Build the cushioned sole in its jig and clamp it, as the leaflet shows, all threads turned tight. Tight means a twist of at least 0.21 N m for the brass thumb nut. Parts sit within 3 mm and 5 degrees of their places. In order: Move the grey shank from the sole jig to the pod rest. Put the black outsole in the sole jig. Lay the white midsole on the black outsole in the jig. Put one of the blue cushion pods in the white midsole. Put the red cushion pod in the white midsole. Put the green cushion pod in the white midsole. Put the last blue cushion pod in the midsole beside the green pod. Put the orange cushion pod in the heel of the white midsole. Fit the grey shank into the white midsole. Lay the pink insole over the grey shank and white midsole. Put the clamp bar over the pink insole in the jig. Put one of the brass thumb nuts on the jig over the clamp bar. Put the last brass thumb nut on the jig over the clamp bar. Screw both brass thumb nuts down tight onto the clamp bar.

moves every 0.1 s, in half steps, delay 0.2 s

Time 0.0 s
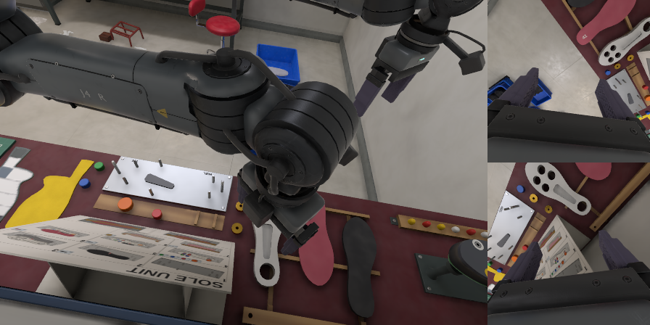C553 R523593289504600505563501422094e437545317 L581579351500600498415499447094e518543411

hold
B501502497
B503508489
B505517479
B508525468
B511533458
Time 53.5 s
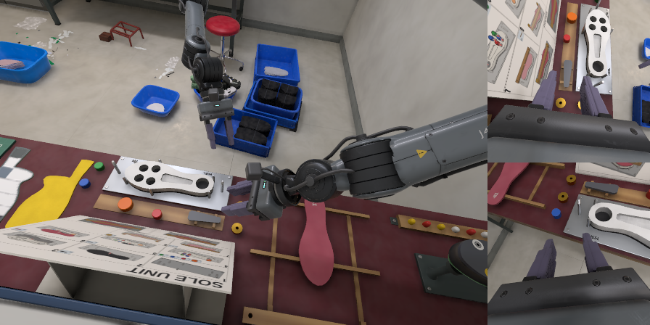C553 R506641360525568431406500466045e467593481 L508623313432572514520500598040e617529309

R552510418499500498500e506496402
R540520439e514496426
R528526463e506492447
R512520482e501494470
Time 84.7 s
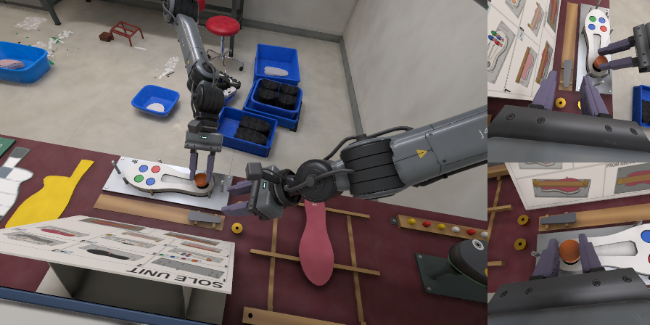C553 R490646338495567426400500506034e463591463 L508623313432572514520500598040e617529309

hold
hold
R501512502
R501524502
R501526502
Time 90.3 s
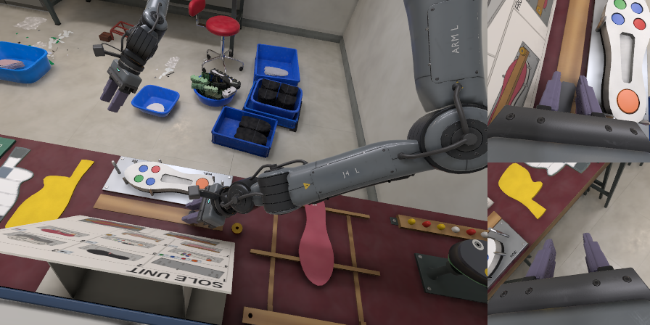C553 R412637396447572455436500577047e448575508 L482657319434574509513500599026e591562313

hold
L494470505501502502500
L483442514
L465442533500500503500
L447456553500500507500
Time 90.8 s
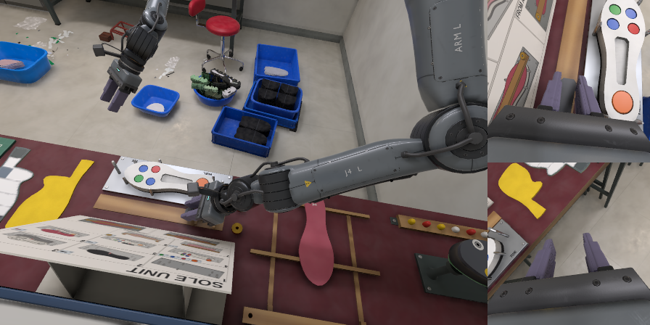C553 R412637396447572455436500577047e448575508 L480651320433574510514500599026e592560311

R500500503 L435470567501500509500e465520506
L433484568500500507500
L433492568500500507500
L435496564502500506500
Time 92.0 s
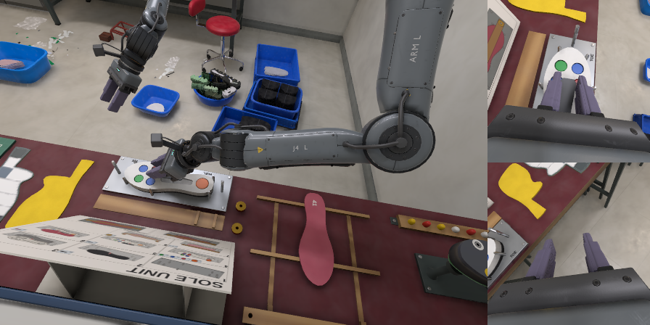C553 R412637396447572455436500577047e448575508 L455646345427567510514500599026e575571318

hold
L500508500500500503500
L502516499
L502516499
L503512498
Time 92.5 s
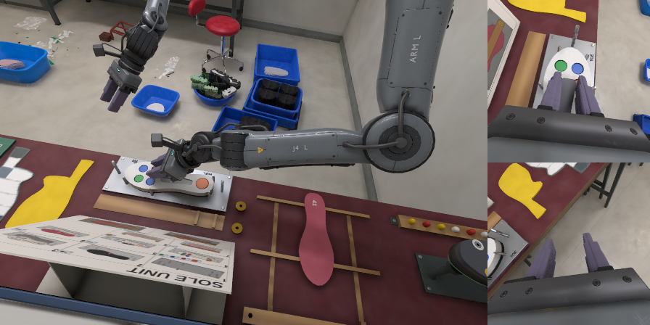C553 R412637396447572455436500577047e448575508 L455647345426567510514500599026e575572319

L510508497
L518506497500500497500
L520504498499500496500
L516502498499500496500
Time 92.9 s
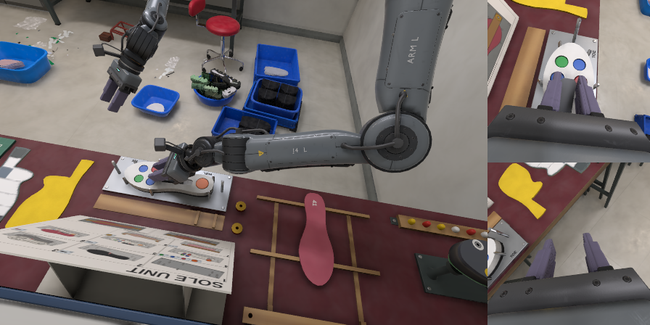C553 R412637396447572455436500577047e448575508 L458650345426567510514500599026e576572319

L509504499499500496500
L506504498499500496500
L502504499498500494500
L500506500499500491500
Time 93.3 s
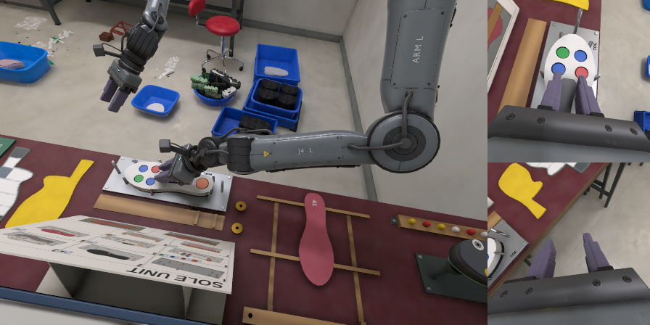C553 R412637396447572455436500577047e448575508 L460650344428569510514500599026e577571318

L498504501500500493500
L500504500499500496500
L500504500
hold
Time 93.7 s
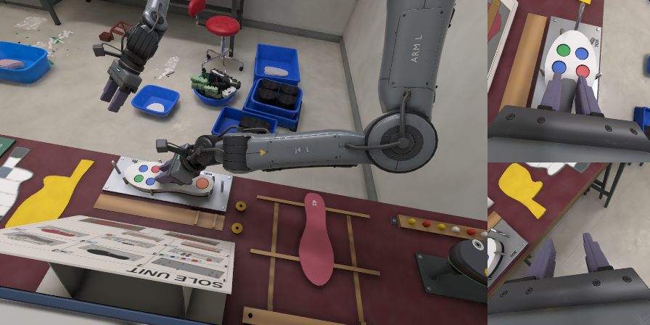C553 R412637396447572455436500577047e448575508 L460651344432573510514500599026e576571318

hold
L500488500
L500474500
L498476501
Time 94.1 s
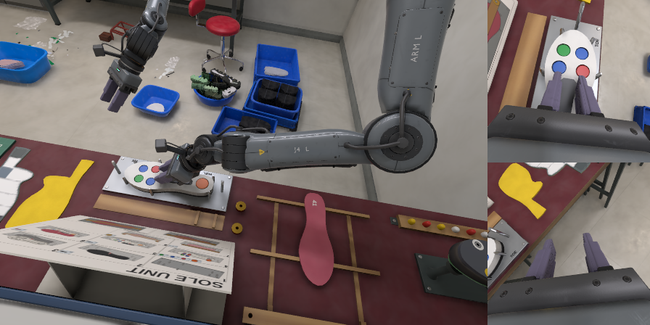C553 R412637396447572455436500577047e448575508 L460650344432573509514500599026e576571318

hold
L500500500
hold
L500500500
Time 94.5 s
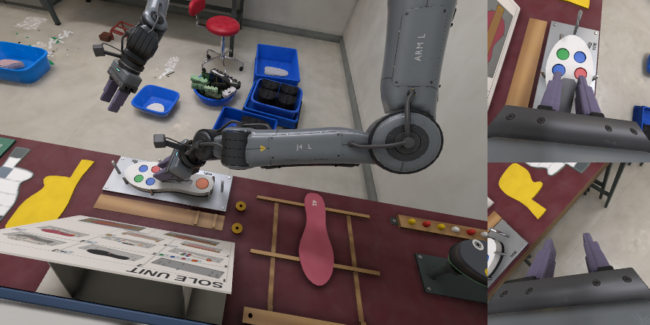C553 R412637396447572455436500577047e448575508 L460647344432573509514500599026e576570317

L491496501501500504500
L482494503503500510500
L480494502503498510500
L482494503501498509500
L490498503500500507500
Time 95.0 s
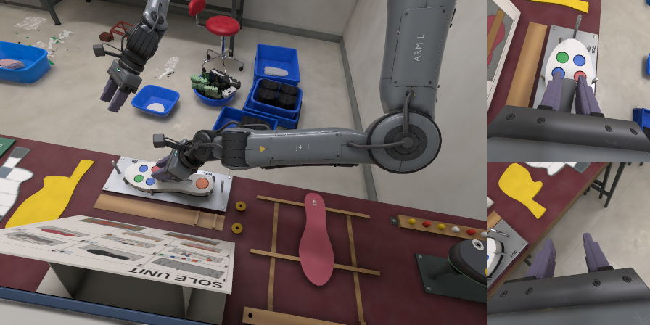C553 R412637396447572455436500577047e448575508 L458647345429570510514500599026e576571318

hold
hold
hold
L500506500502500499500
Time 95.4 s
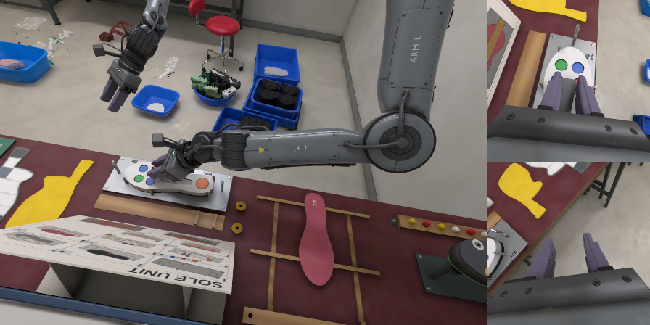C553 R412637396447572455436500577047e448575508 L456646345426567510514500599026e576572318

L500514500
L500516500
L503514500
L510508497499500498500
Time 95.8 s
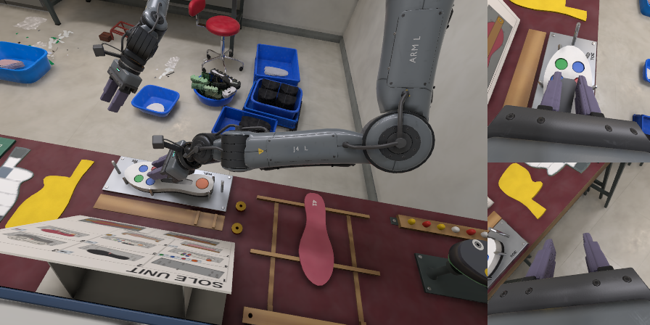C553 R412637396447572455436500577047e448575508 L456648345427567511514499599026e575572319

L518504497
L519504496500500497500
L516504498499500496500
L509502499499502496500
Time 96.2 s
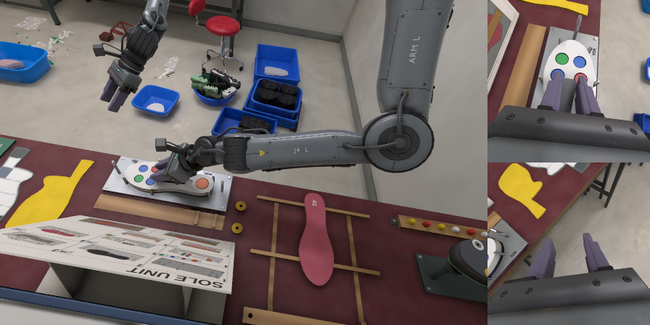C553 R412637396447572455436500577047e448575508 L458650345427568510514500599026e577572319

L506504498499500496500
L503506498500500493500
L500506500499500491500
L497504500498500494500
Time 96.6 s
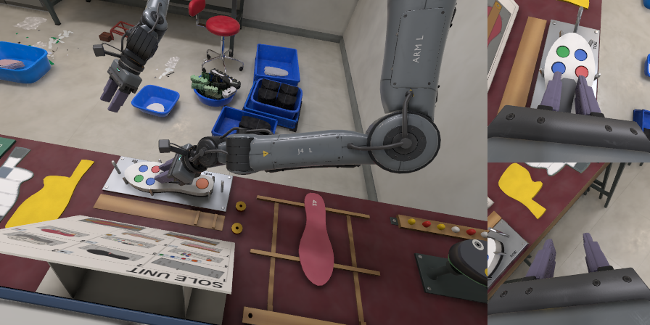C553 R412637396447572455436500577047e448575508 L460651344430570510514500599026e577571318

L498504501499500496500
L501504502499500496500
hold
hold
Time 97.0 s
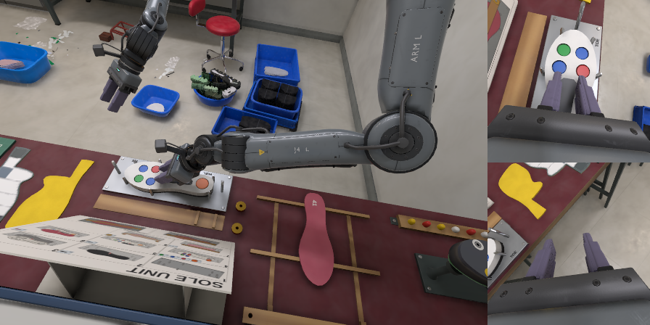C553 R412637396447572455436500577047e448575508 L460651344433573510514500599026e575571318

L501488502
L501474502
L499476498
hold
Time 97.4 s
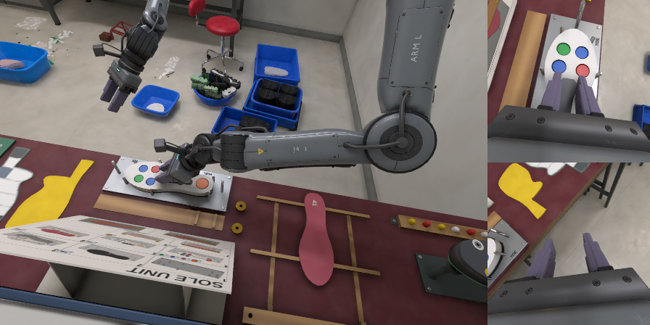C553 R412637396447572455436500577047e448575508 L460649345433574510514500599026e575570317

hold
hold
L492498503502500506500
L487494502502500513500
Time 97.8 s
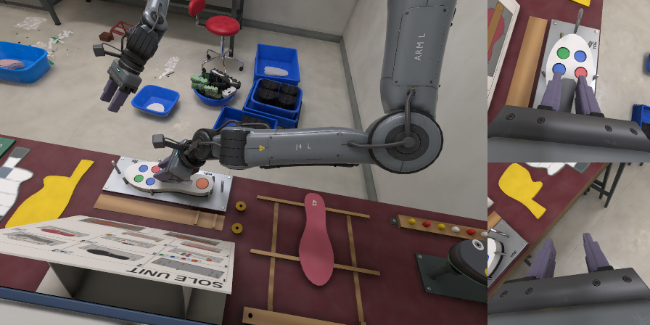C553 R412637396447572455436500577047e448575508 L460647344433574510514500599026e576570316

L487494502501500514500
L488496501501500512500
L493498500500500507500
hold
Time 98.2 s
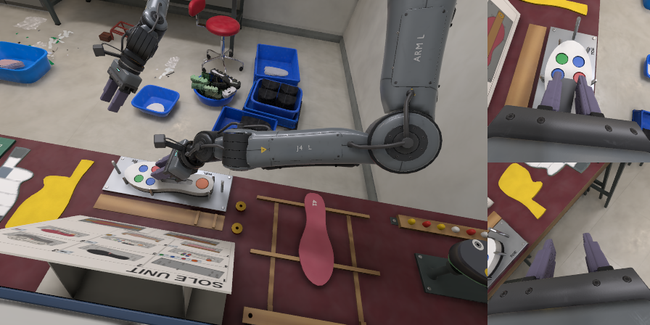C553 R413637396447572455436500577047e448575508 L457646345427567510514500599026e577571318

hold
hold
L502506499
L502514499502498499500
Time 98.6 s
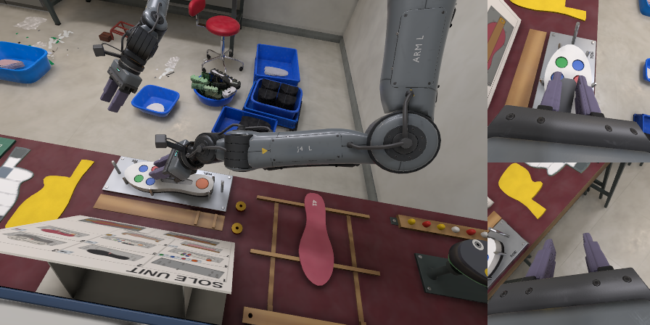C553 R412637396447572455436500577047e448575508 L457646345426567510514500599026e577571318

L503516500
L503512500
L509508499
L518504497499500498500
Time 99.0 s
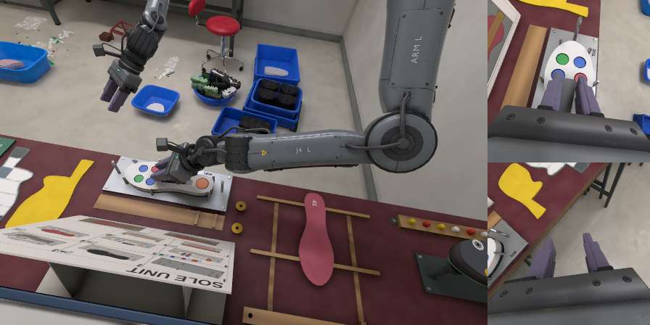C553 R412637396447572455436500577047e448575508 L458649345426567510513499599026e577572319

L520504498499500496500
L518504497499500496500
L509504499499500496500
L506504501499500496500
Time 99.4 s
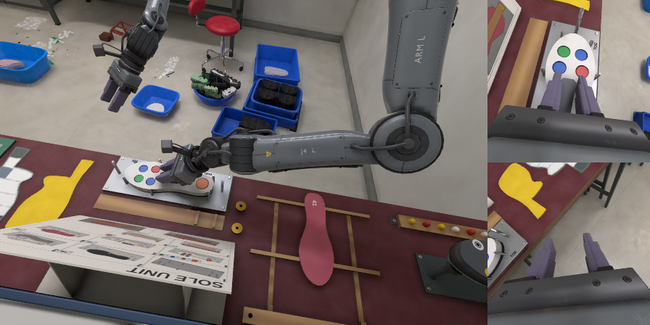C553 R412637396447572455436500577047e448575508 L462650344428569510513500599026e579571318

L502504499500500493500
L500506500499500491500
L500506500500500493500
L500504500499500496500
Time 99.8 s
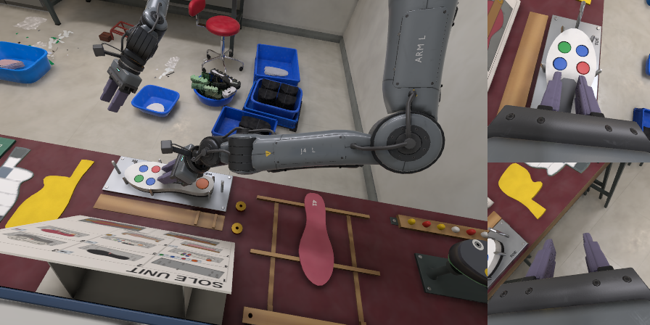C553 R412637396447572455436500577047e448575508 L462651344432572509513500599026e578571318

hold
hold
L500500500502500499511
hold
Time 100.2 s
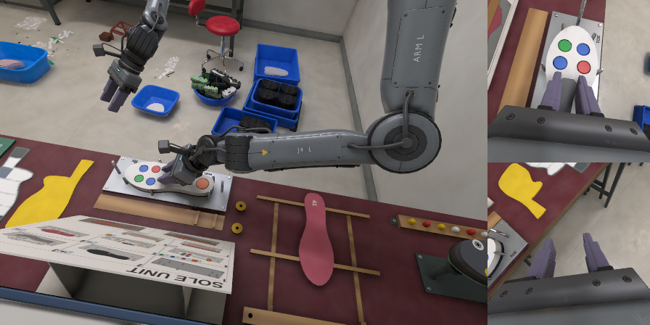C553 R412637396447572455436500577047e448575508 L462651344433573509513500599026e577571318

hold
hold
hold
hold
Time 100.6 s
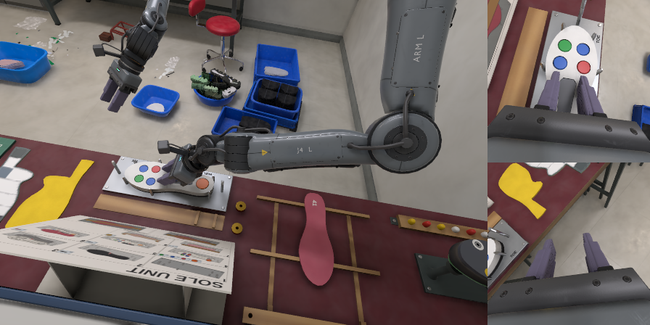C553 R412637396447572455436500577047e448575508 L462651344433574510513499599037e577571318

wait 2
L514470499500494500500
L533442498499488498500
L559452497499476498500
L581478496500468500539
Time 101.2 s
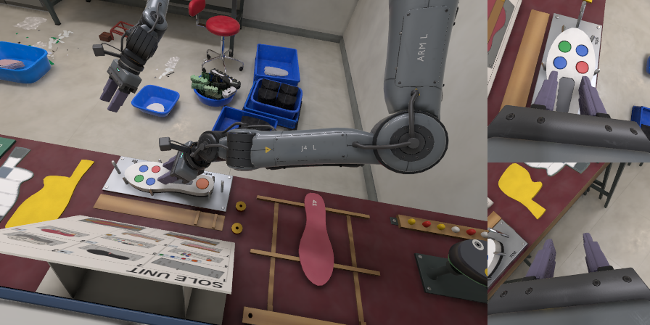C553 R412637396447572455436500577047e448575508 L465645344433574506509499600037e581568316

L592492498500464500500
L593496495499462498500
L593496495499462498500
L593496495502462499500
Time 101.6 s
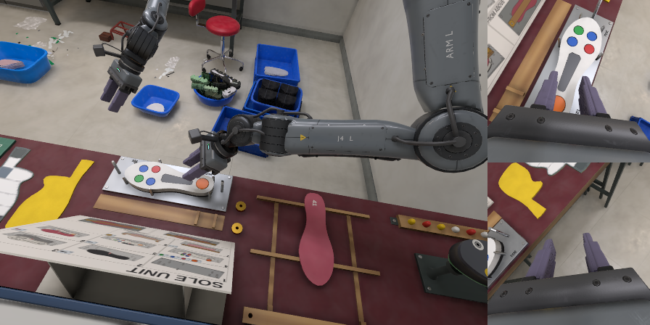C553 R412637396447572455436500576047e448575508 L487641343435575486479500598053e597565317

L593496492502462499500
L591496486499462498500
L592496484499462498500
L592496481500462500500
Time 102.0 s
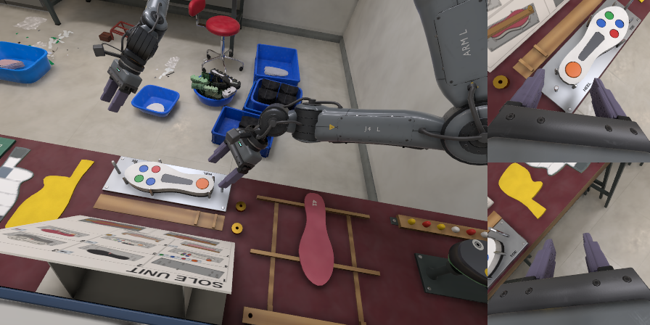C553 R413637396447572455436500576047e448575508 L505640341441576471455499589076e609562320

L593496475500464500500
L591496472499464498500
L591496469499462498500
L590496467499462498500
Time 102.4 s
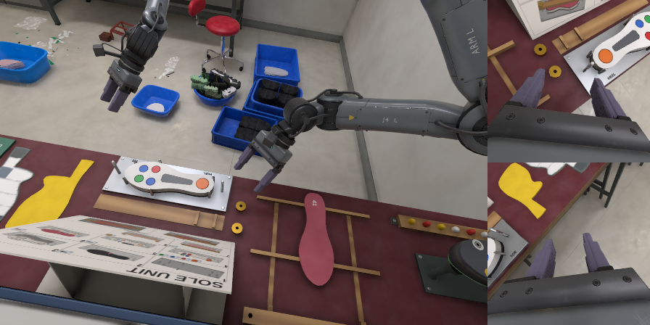C553 R413637396447572455436500577047e448575508 L526639336452576456432499573076e618560324

L591496462499462498500
L590496457500462500500
L590496457500462500500
L590496457500462500500
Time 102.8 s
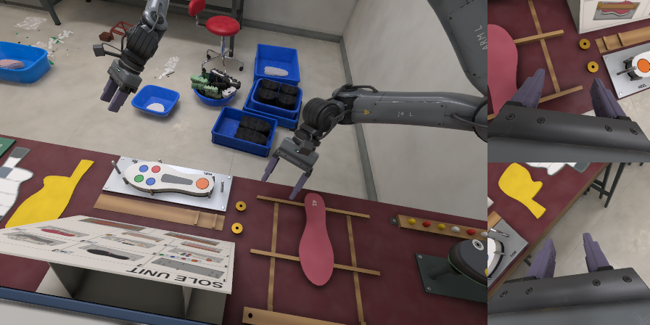C553 R412637396447572455436500577047e448575508 L546638328467577445414500551076e624554325

L590496457502462499500
L588498459502464499500
L568508468500472500500
L546520479499480498500
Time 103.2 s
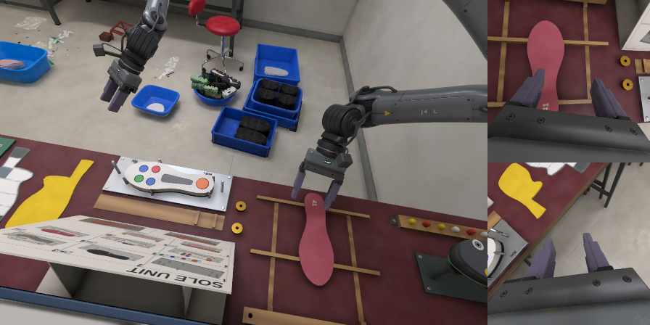C553 R412637396447572455436500577047e448575508 L566637319484578439403499524076e628545322

L525518490
L509508496502496499500
L503502498
hold
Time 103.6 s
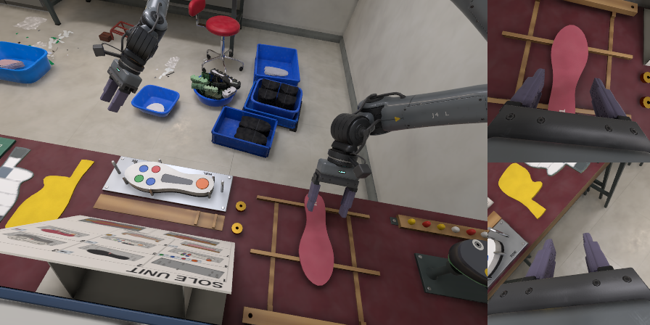C553 R412637397447572455436500577047e448575508 L573641316491578438401500515076e628543322

hold
L500528500
L500556497498498501500
L497564500e485540510
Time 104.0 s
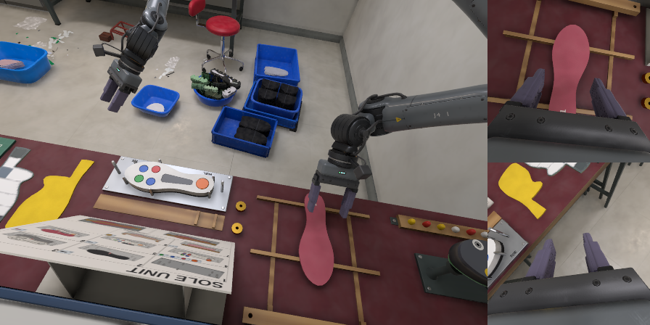C553 R412637396447572455436500577047e448575508 L573643316491578438401500515076e628544322

L498560501e490532510
L499548498e494524509
L501534502
L500516500
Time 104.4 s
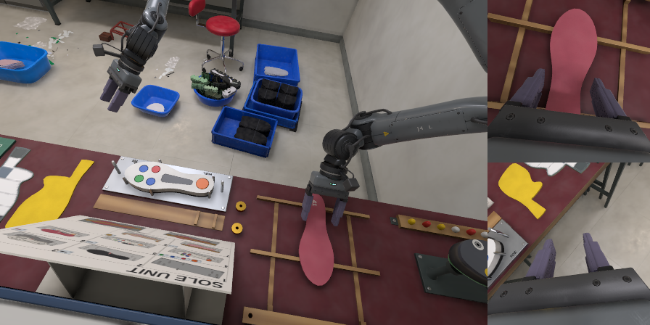C553 R412637396447572455436500577047e448575508 L573656316491577437401500514076e626552325

hold
L500500500
L501500502500500500460
L501500502500500500460
L500500500502500499460
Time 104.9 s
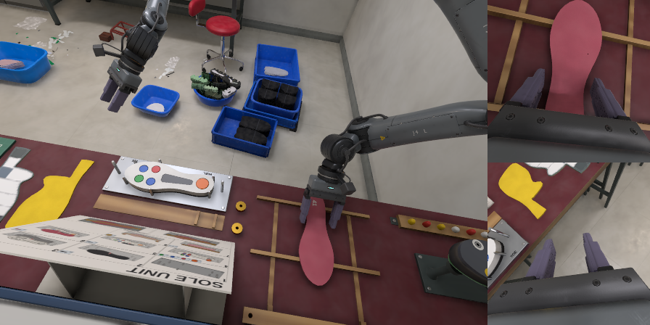C553 R412637396447572455436500577047e448575508 L573658316491577437401500514076e625553326

hold
L499500498500500500460
L500500500500500500460
L501500502500500500490
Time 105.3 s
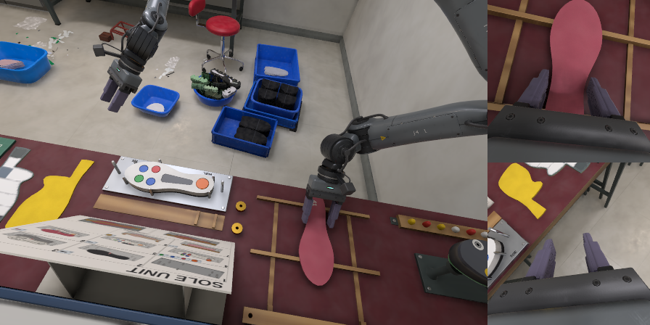C553 R412637396447572455436500577047e448575508 L573658316491578438401500514055e625553325

L500500500500500500490
L500500500500500500490
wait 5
L498466501
L494430502500502500500
L486410505500508500500
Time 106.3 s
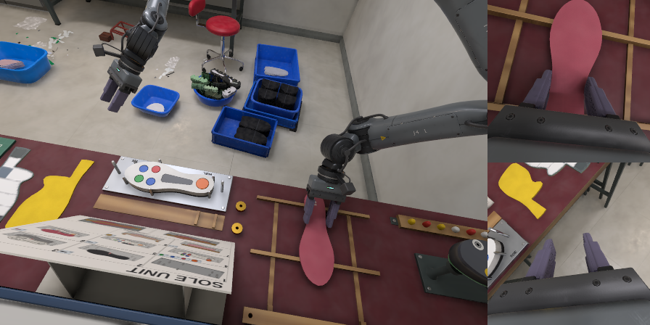C553 R412637396447572455436500577047e448575508 L573657316491578438401500514055e626551325

L473408510498514501500
L452424519498522501500
L434446528499530498500
L422472532498534501500
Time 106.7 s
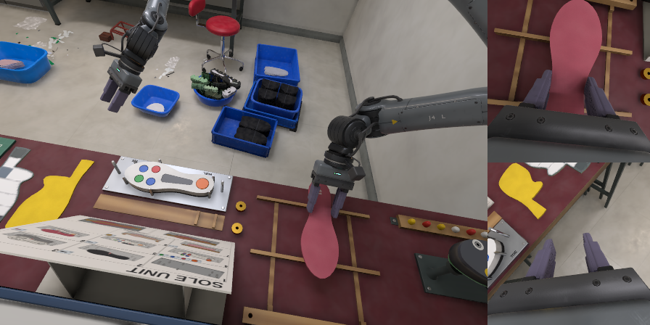C553 R413637396447572455436500577047e448575508 L567637319485578439403500524055e628543321

L420492533498536501500
L422500532500536500500
L422500529500536500500
L421500527501536502500
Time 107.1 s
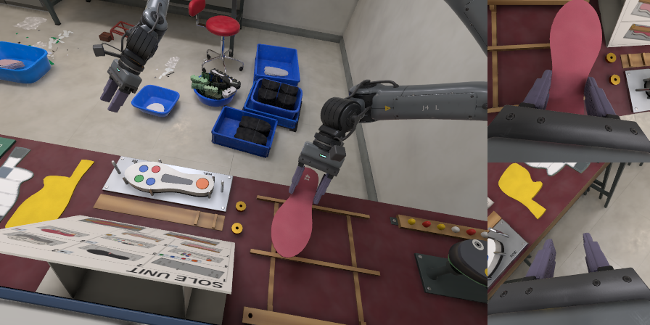C553 R412637397447572455436500577047e448575508 L549633326469578445413500549055e625548323

L420500526501536502500
L421500524500536500500
L422500522500536500500
L421498520503536500500
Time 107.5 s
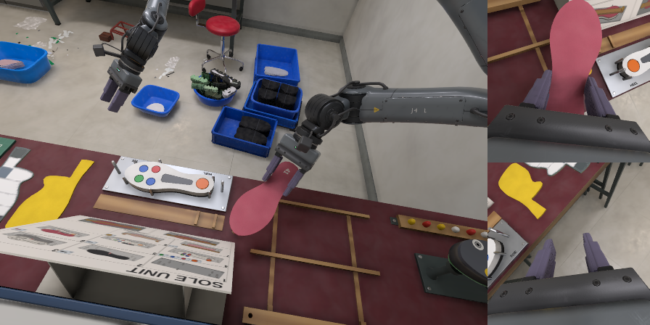C553 R412637396447572455436500577047e448575508 L534633331457577454427500568055e622551321

L420498518503536500500
L421500517500536500500e466500477
L421500517500536500500e462504478
L420500516502536499500e463510482
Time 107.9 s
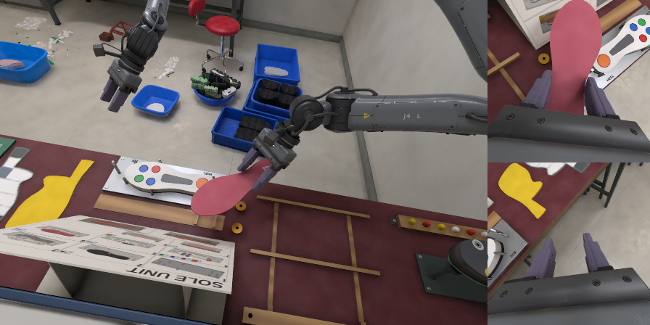C553 R413637396447572455436500577047e448575508 L514633335445577469451500587055e616551317

L422500512502536499500e460514485
L422500512500536500500
L422500514500536500500
L422500514502536499500
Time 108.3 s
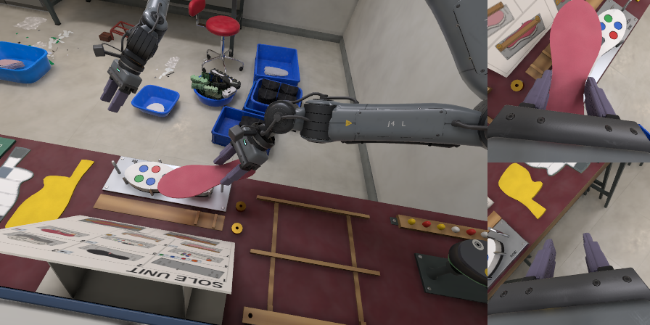C553 R412637396447572455436500577047e448575508 L499633338439578483474501597055e606555313

L423502513502534499500
L425518512500534500500
L433538513500532500500
L457550509501520502500
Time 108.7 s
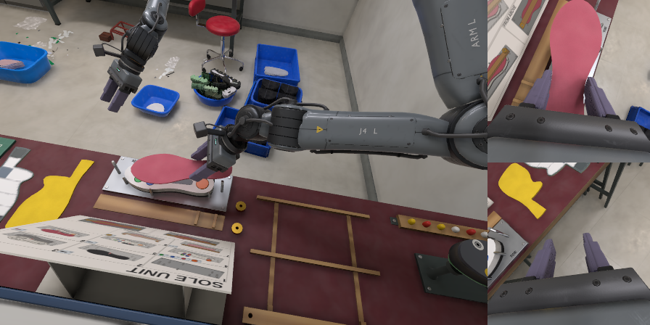C553 R412637396447572455436500577047e448575508 L481634341437578500501500600055e592560312

L481552504501508502500
L497536502500502500500
L500516500
hold
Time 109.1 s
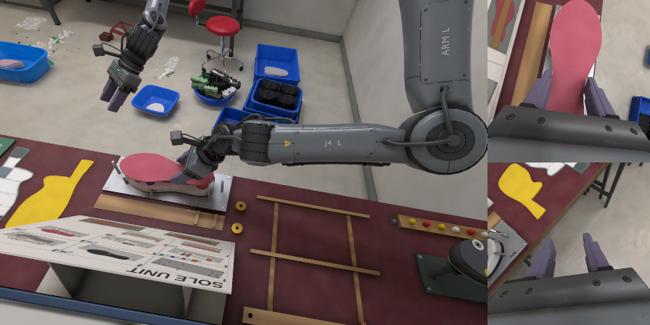C553 R412637396447572455436500577047e448575508 L473645343438578509514500599055e585565314

hold
hold
L500512500500502500500
L500524500
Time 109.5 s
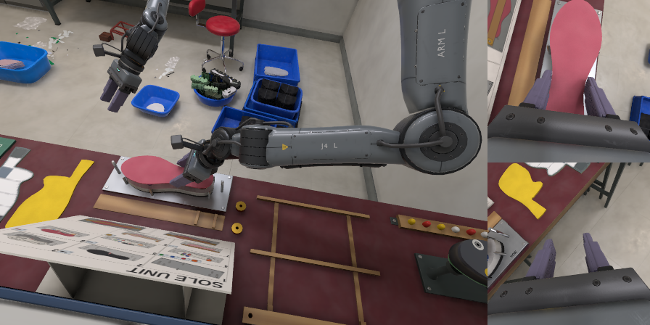C553 R412637396447572455436500577047e448575508 L473645343438578509514500599055e585565314

L501528502
L501524502
L500514500
hold
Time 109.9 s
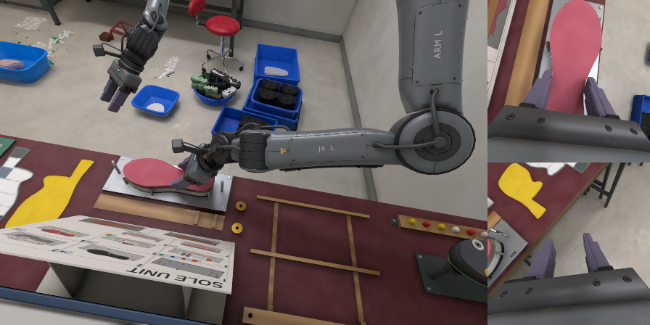C553 R412637396447572455436500577047e448575508 L473650343438578509515500599055e584567316

hold
hold
L500500500500500500513
hold
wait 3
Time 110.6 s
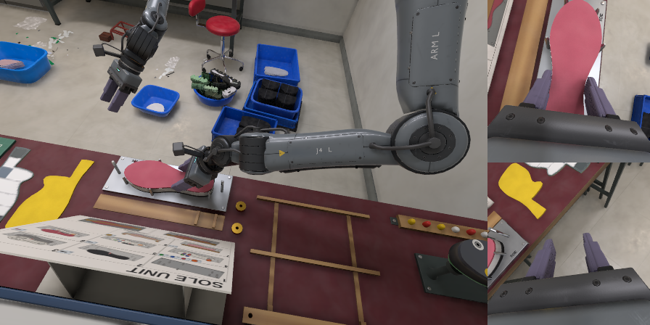C553 R412637396447572455436500577047e448575508 L473652343438578509515500599055e584568316

hold
hold
hold
L511470492
L526444479498500501500
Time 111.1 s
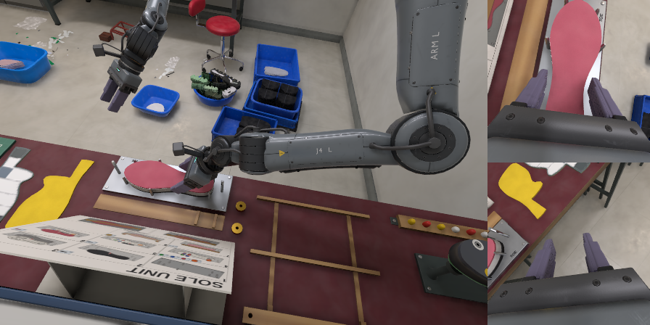C553 R412637396447572455436500577047e448575508 L473651343438578509515500599068e584568316

L550452457496500501500
L569472445496500501476
L578486441494502502500
L579490436494502502500
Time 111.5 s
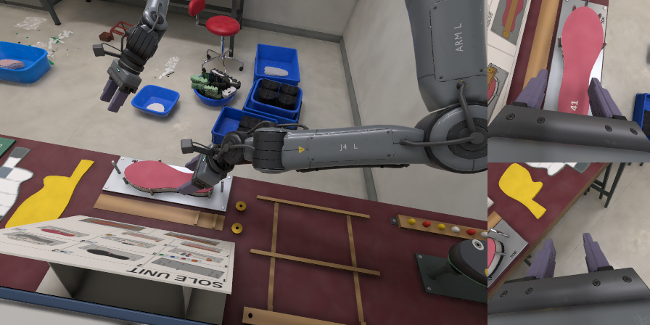C553 R412637396447572455436500576047e448575508 L483642334437578507514502599068e595558311

L580492433494500502500
L581492434494500502500
L579494436494500502500
L578494434494500502500
